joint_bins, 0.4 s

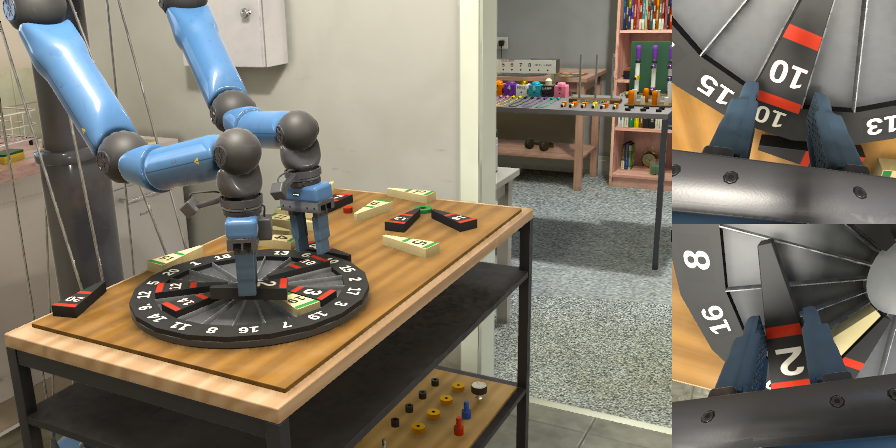R joints 11 36 68 0 -105 -43, 629 -324 83, 0 0 -100, -53 84 0, 32. L joints -31 42 55 -3 -95 112, 603 -84 72, 7 2 -100, -99 15 -7, 42. Torso joints 750. Base. Camera 1435 -1347 569, -50 82 -29, 86 51 -5

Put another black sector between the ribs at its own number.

108 126 131 129 127 144 71 159 116 150 131 117 148 115 128 128 128 128
